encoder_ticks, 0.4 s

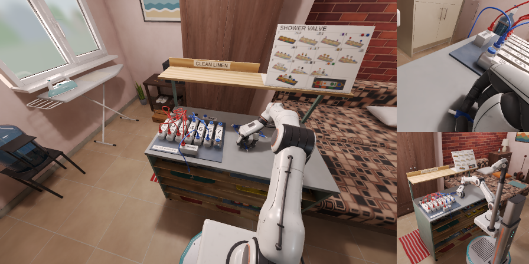R joints 9 55 59 -11 117 -154, 641 4 859, -24 -5 -97, -28 96 2, 0, tips 24 51 153, 26 79 156, 9 63 90, -14 59 81, -31 59 73. Torso joints 469. Base. Head 14 43. Camera 24 175 1541, 71 17 -69, 23 -97 0
2146,2670,2715,1928,3383,292,0,24,51,153,26,79,156,9,63,90,-14,59,81,-31,59,73,469,0,0,2048,2202,2542

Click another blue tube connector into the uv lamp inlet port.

2149,2505,2877,1983,3260,389,0,28,69,144,30,61,146,9,64,88,-14,61,79,-31,60,71,470,0,0,2048,2202,2542
